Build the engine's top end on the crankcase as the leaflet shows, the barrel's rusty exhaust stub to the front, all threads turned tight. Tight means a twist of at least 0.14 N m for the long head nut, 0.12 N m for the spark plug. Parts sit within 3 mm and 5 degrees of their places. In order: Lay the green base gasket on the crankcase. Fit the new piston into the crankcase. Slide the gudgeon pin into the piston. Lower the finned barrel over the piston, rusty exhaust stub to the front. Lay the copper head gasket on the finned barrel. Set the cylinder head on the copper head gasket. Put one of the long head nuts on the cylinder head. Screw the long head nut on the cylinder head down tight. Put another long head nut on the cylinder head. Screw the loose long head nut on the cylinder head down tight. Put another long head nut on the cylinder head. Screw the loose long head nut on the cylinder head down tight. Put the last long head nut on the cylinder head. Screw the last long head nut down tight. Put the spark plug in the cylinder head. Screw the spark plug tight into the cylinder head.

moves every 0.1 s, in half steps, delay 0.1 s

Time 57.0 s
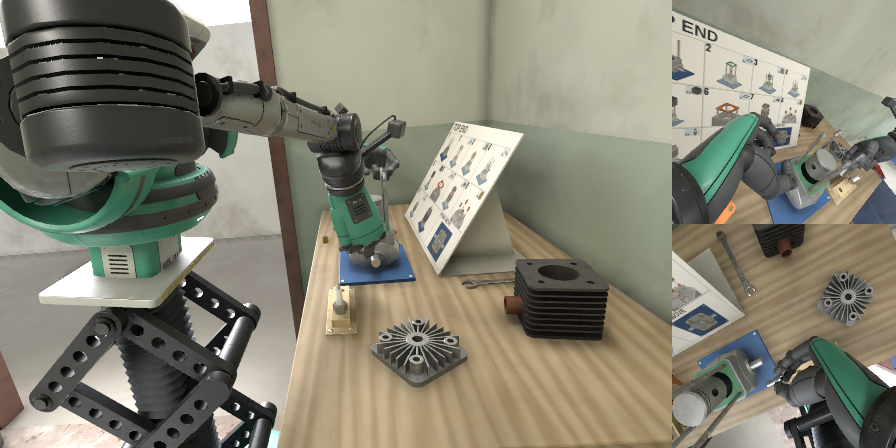C518 R506561413485555582538580454005t515536624i525556626m506556624r490541560l479540554e466499310 L520547475485547413401500517013t517473606i517433608m506456574r490460566l478461559e427504547

R510496505534516515500t503507499i498495499m500499500
R510498505534516515500t503508498i498494498r500500499l500500499
R510498505532518516500t502507499
R510498505532518516500t502504499i499494498
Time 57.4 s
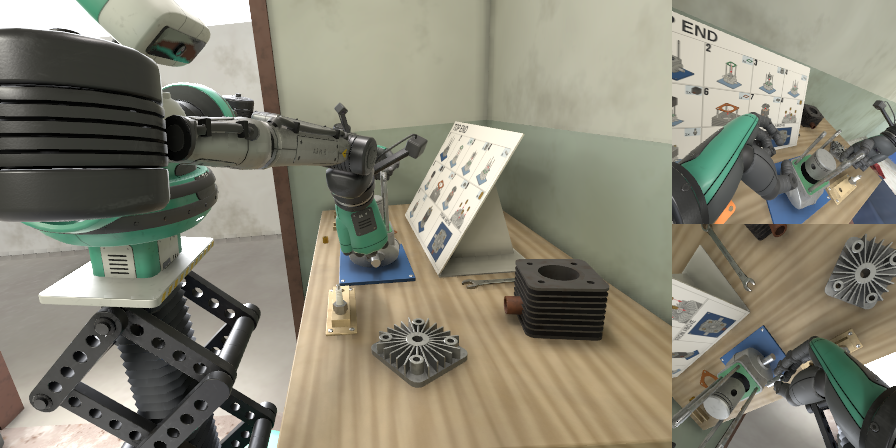C518 R508559414491532594524593471004t515537624i524557626m506555624r490541560l478540554e462505306 L520547475485547413401500517013t517473606i517433608m506456574r490460566l478461559e427504547

R508498506534516515500t502503499i499495498m500501500l501500500
R506500507534514515500t502502499r500500501l501500501
R505500509529514514500i499496499r500500502l500499502
R506498519522512510500t501503499i499497499m500501500r500499503l500499502
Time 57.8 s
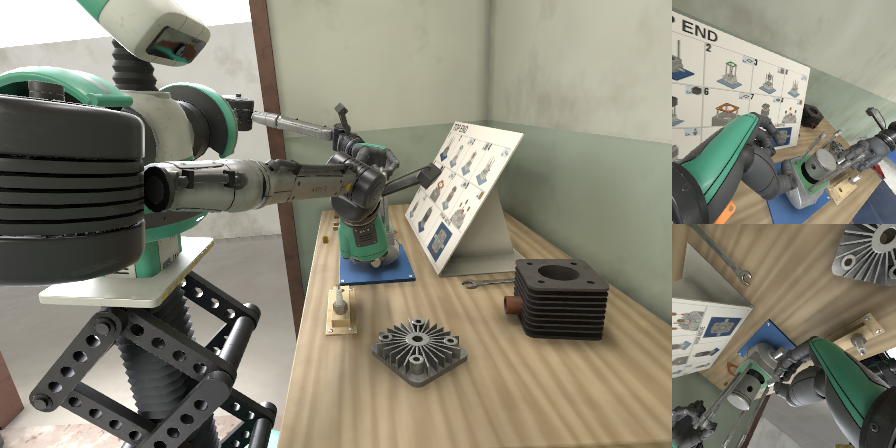C518 R510558416500509600511599492005t515536624i524556626m506556624r490541561l479540555e459512303 L520547475485547413401500517013t517473606i517433608m506456574r490460566l478461559e427504547

R507496531t501505499i499496499
R507496531r499500500
R503498518t502506499i499495498m500499500l500501499
Rr500501498
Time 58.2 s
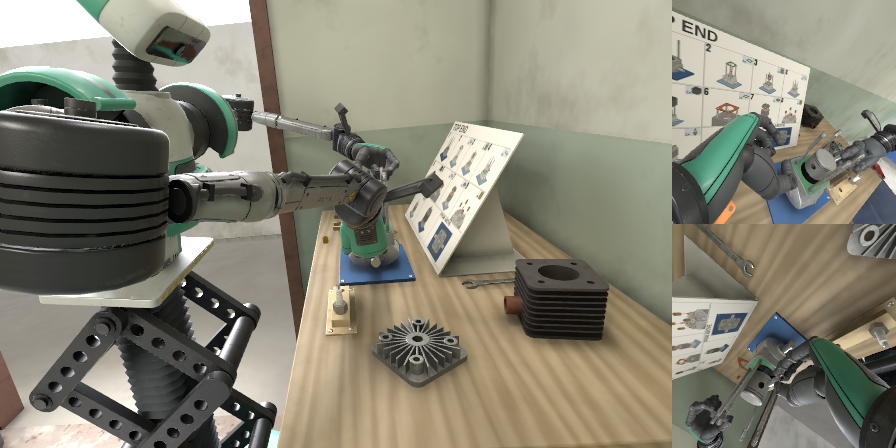C518 R512557421502504600509600496005t515536624i524557626m506556624r490541562l479539556e462513305 L520547475485547413401500517013t517473606i517433608m506456574r490460566l478461559e427504547

Rt502504499
Rt502503499i499496499
Rt502502499m500501500r500500501l501500501
Rl501499501
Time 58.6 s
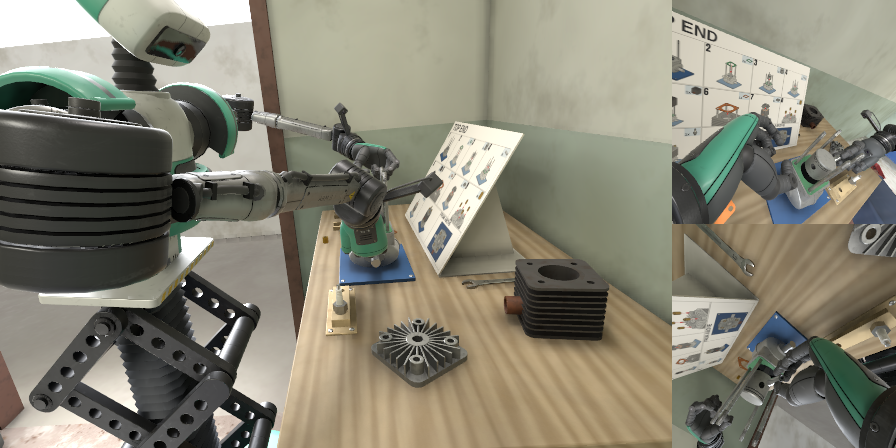C518 R512558421502504600509600496005t515536624i524557626m506556624r490541561l478540555e462512306 L520547475485547413401500517013t517473606i517433608m506456574r490460566l478461559e427504547

Rt501502500r500499502l501499502
Rt501503499
R502500506t502506498i499495498m500499500l500501500
R503500516498498501500t502505499i499496499r500500499l500501499
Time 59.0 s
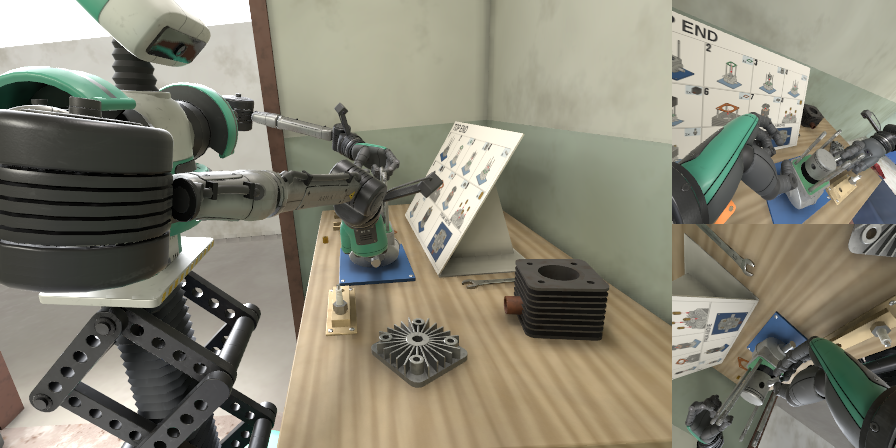C518 R512558421502504600509600496006t515536625i524556626m506556624r490540563l479539557e462512306 L520547475485547413401500517013t517473606i517433608m506456574r490460566l478461559e427504547

R504500522496496501500t502505499e522488516
R504498522t502506499i499495498r500501498l500500499
R501498518498498499500t502505499l500500499
R500500515t502503499
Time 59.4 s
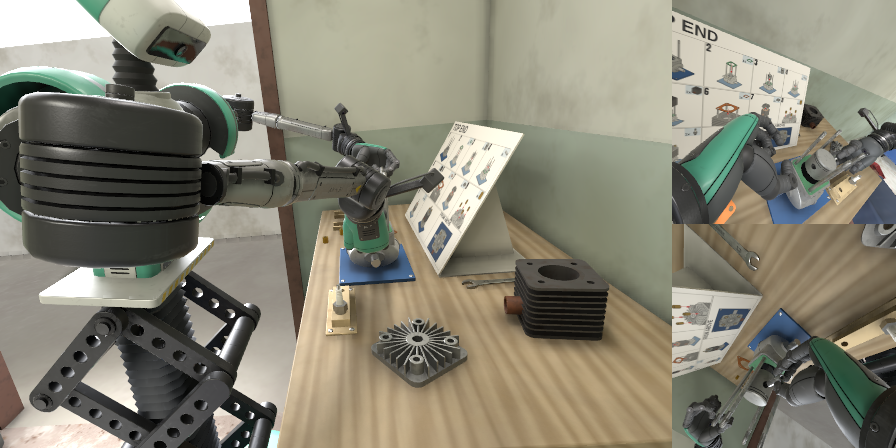C518 R513558426500506600509599494004t515537625i525556626m506555624r490541561l479540555e467511309 L520547475485547413401500517013t517473606i517433608m506456574r490460566l478461559e427504547

R499500511i499496499m500501500
R501498510t501502499r500500501l500499501
R500498508r500499502
hold
